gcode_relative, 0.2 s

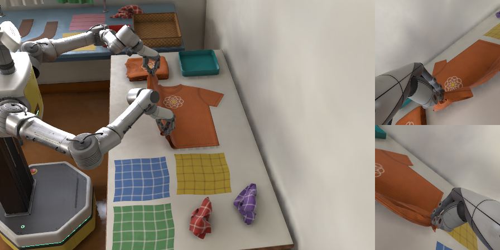R 702 -195 102, 0 0 -100, 100 -1 0, 0, tips 17 44 134, 26 55 136, 3 52 134, -11 50 131. L 672 140 183, 0 0 -100, -100 2 0, 0, tips 17 -43 133, 26 -53 135, 6 -47 133, -11 -51 132. Base. Camera 592 -1452 1288, 12 73 -68, 99 -15 2

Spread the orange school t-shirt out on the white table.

T1 G91 G1 X8.7 Y0.0 Z5.3
T2 G91 G1 X16.9 Y-0.2 Z10.0
